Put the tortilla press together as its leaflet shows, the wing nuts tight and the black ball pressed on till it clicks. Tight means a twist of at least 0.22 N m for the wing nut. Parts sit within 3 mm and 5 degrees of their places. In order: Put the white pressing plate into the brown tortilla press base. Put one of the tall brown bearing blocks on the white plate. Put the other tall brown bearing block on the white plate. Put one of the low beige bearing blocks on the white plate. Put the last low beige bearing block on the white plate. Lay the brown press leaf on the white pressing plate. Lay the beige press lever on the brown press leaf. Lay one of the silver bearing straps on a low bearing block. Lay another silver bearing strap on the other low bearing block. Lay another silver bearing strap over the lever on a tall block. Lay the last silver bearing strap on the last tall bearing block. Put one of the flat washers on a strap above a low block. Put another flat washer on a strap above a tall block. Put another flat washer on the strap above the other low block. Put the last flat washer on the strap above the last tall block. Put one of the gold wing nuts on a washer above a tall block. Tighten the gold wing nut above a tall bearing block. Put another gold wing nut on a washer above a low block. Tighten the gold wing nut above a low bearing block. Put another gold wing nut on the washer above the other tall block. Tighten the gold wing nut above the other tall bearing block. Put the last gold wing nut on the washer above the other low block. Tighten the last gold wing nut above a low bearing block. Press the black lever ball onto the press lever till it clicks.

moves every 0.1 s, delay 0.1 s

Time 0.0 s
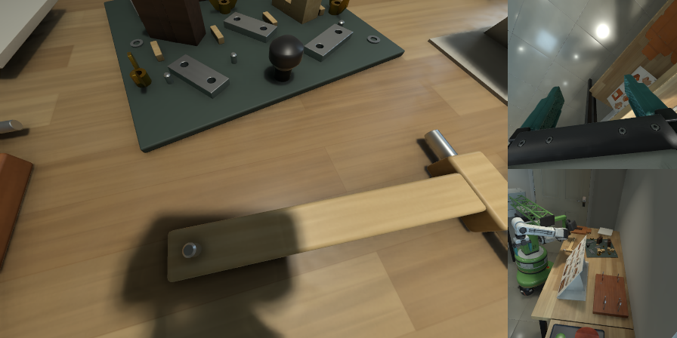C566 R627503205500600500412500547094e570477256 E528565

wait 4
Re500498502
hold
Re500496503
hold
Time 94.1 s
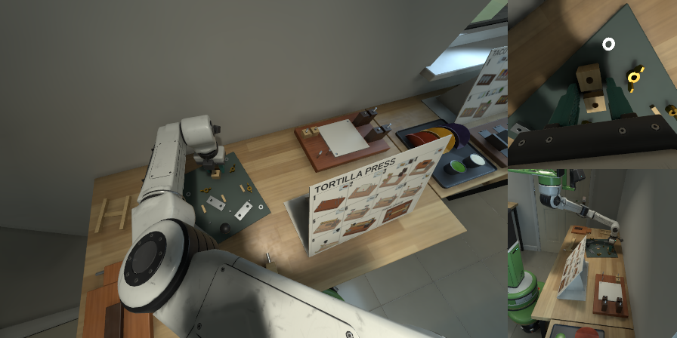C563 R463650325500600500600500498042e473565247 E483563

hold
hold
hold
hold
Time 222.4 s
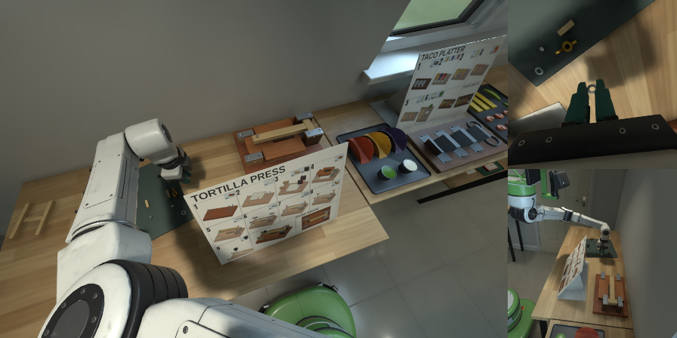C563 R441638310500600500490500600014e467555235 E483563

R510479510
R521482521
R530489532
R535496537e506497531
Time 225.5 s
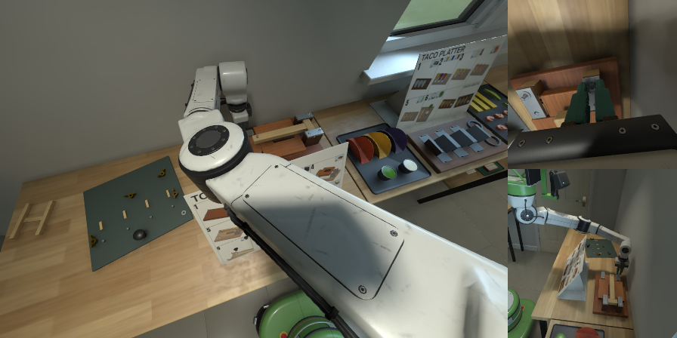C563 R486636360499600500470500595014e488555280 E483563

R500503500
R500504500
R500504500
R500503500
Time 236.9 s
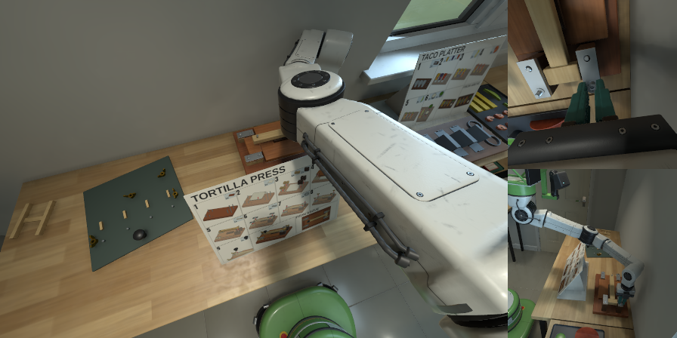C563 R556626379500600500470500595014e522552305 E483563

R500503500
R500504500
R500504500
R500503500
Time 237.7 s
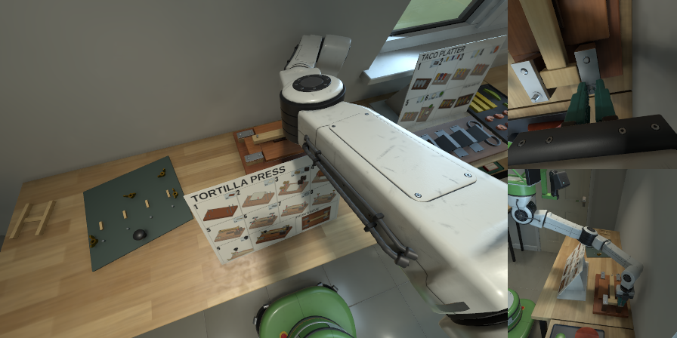C563 R557630379500600500470500595014e523554305 E483563

hold
R500500500500500500510
R500500500500500500507
hold
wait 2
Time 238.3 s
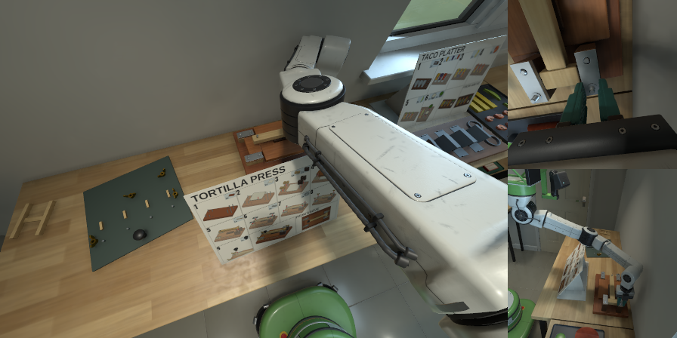C563 R556630379500600500470500595024e523554305 E483563

hold
hold
hold
R500490500
R499481498500500501495
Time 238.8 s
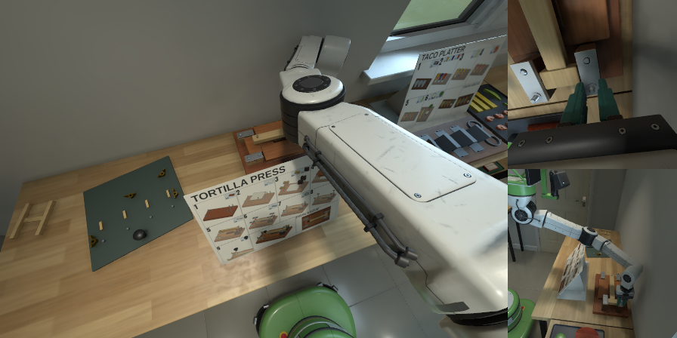C563 R556630379500600500470500595021e523554305 E483563

R489477491e479487496
R478480483
R465490474
R460500468
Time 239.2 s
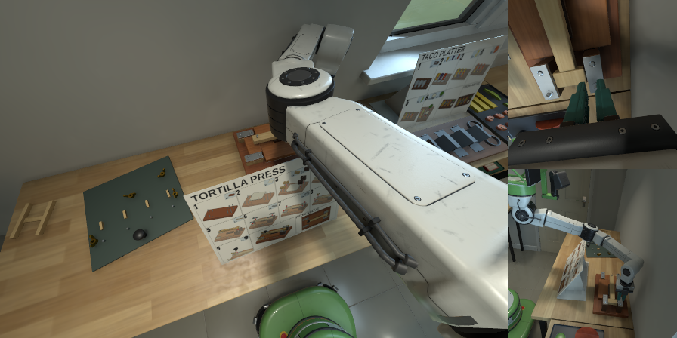C563 R552622375499600500470499595016e515550302 E483563

R456506465
R456506465499500499500e458504466
R456506465e461502465
R457505466
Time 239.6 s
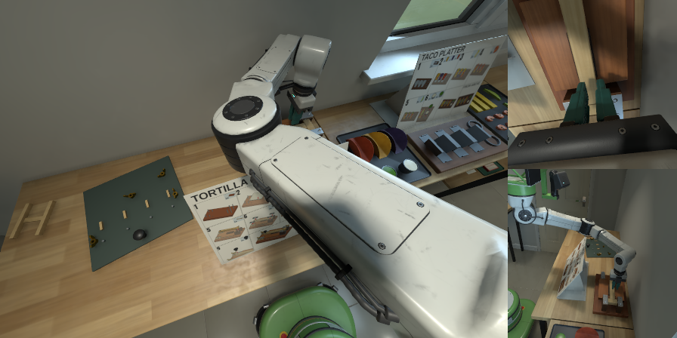C563 R534623361500600500470500595016e496553289 E483563

R457506466
R457506466
R456506466500498500500e473501461
R456506467500496500500
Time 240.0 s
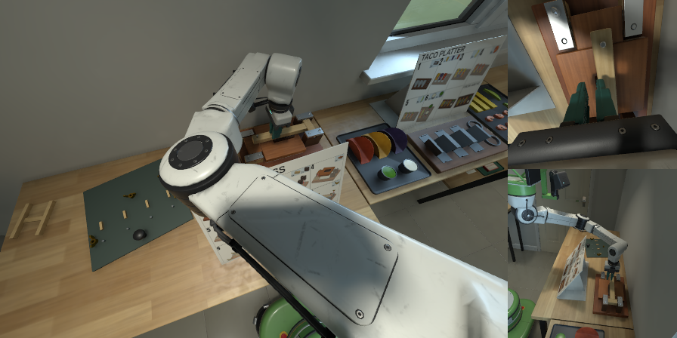C563 R516626347500600500470500595016e482554273 E483563

R454506468499493500500
R454506469499489500500
R453506471500484500500e485501463
R453506472500480500500
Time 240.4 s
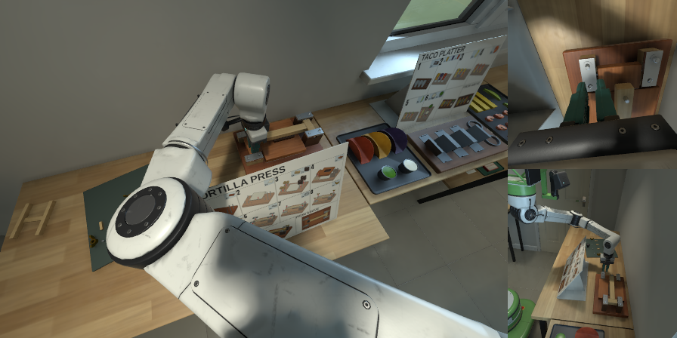C563 R497628333500600500460500592016e473555256 E483563

R451505474499475500500
R451506476499472500500
R450506477500468501500e495503474
R450506477500466501500e496502477
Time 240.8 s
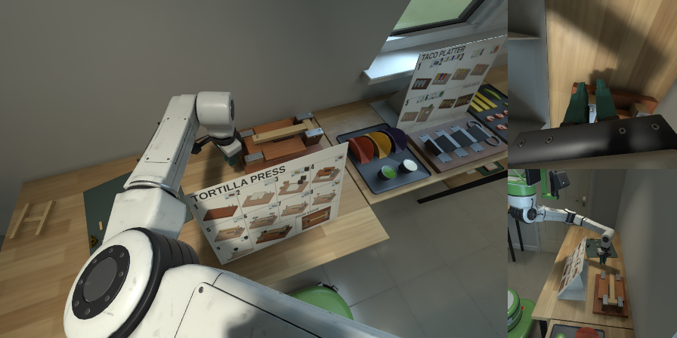C563 R476631322501600500431501573016e469557242 E483563

R449505477500465501500e497502480
R449506478500464500500e499503484
R449506478500464500500e500503487
R450506478500465500500e500503491
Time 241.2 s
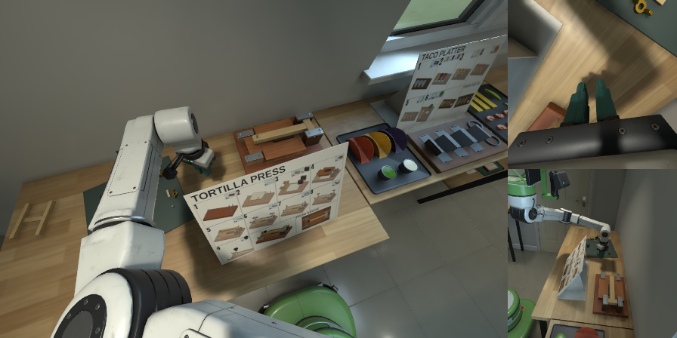C563 R455633313500600500404500530016e467558233 E483563

R451505479500466501500e500502495
R454505480500468501500e500501499
R462506483500473501500e500500502
R471508487500479500500
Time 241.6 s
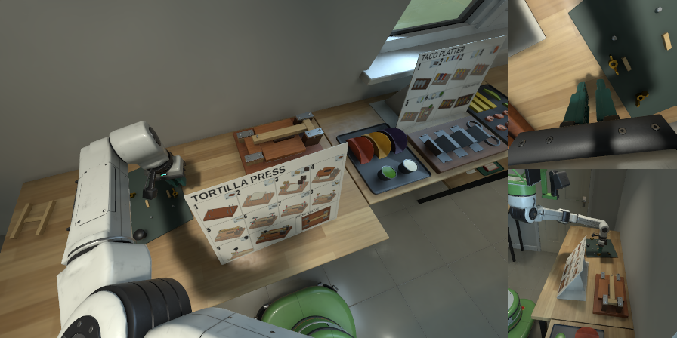C563 R434636304500600500402500480016e468559231 E483563

R484509493500488500500
R495511498
R500508500
hold
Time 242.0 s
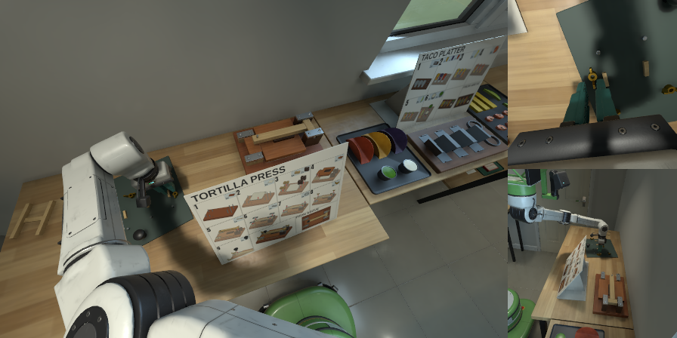C563 R426640300501600500408501461016e468560233 E483563

hold
hold
R500505500
R500512500500500501500
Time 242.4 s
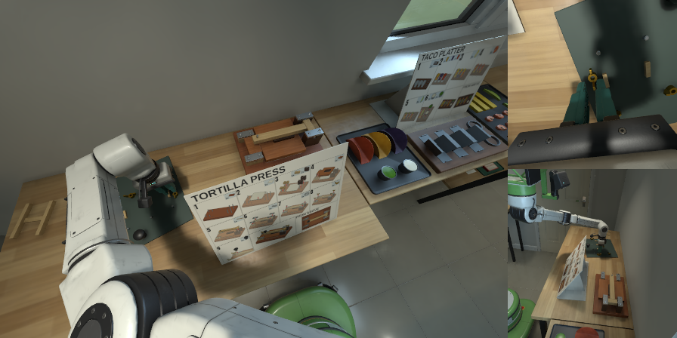C563 R426641300500600500408500461016e469561233 E483563

R500517500
R500517500
R500514500
R500509500
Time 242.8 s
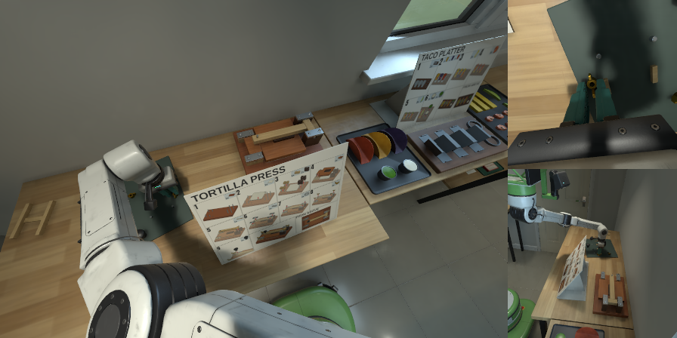C563 R426648300500600500408500461016e470564235 E483563

R500504500
hold
hold
R500500500500500500484
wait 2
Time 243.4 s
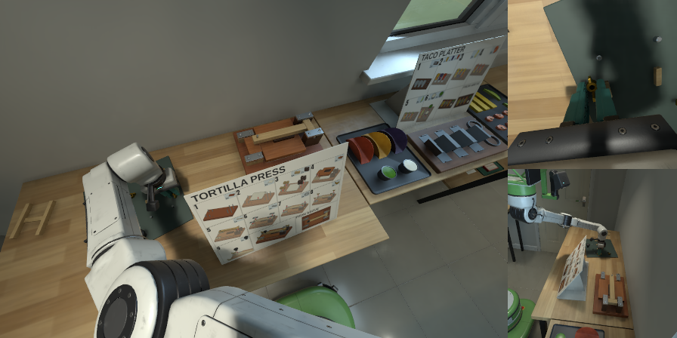C563 R426650300500600500408500461016e471565236 E483563

hold
hold
hold
hold
hold
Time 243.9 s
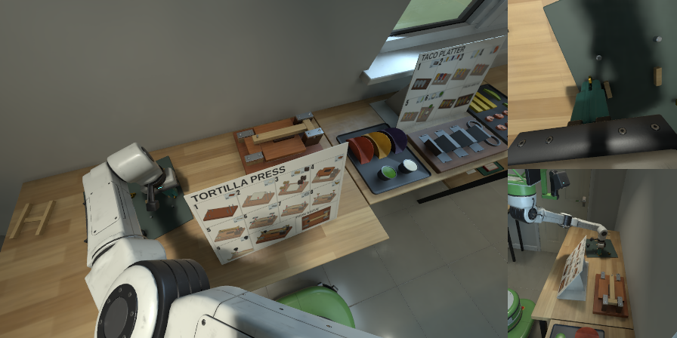C563 R426650300500600500408500461003e471565236 E483563

R500490500
R500479501
R498467505
R496460511e492478502
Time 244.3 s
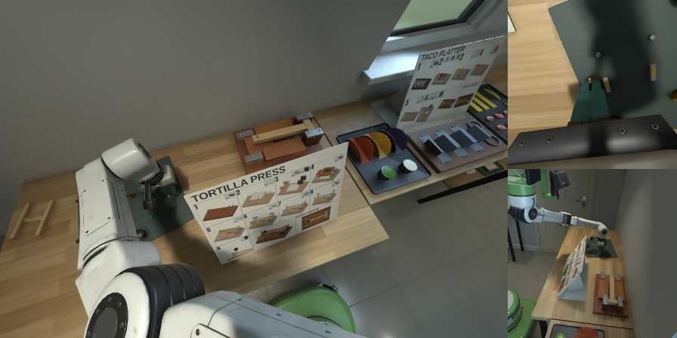C563 R426644301500600500408499461003e470563234 E483563

R494458520e493475515
R493460525e496476524
R494466524
R494472520
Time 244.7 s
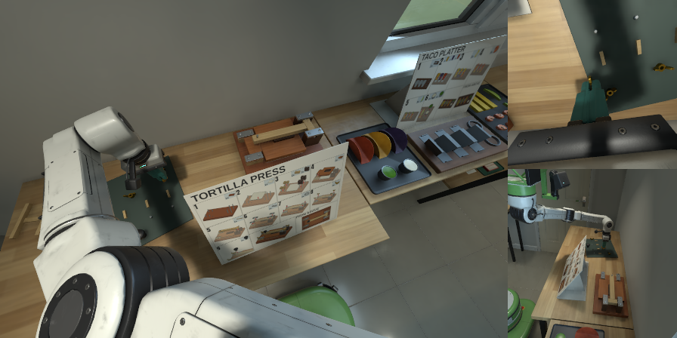C563 R423627309500600500408500461003e467554239 E483563

R496480514
R498487509
R499493504
hold
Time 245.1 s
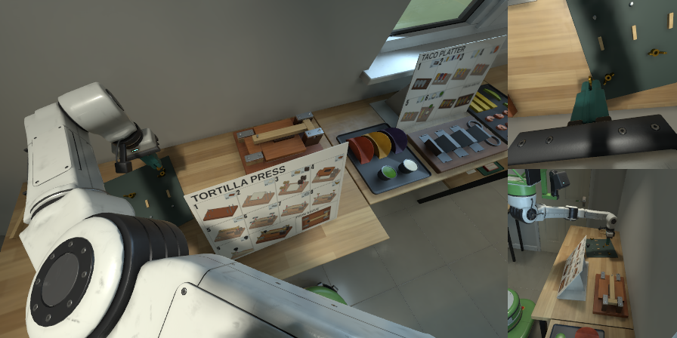C563 R422620315500600500408500461003e467549247 E483563

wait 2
R500500500
B500497500
B500490500
B500481500
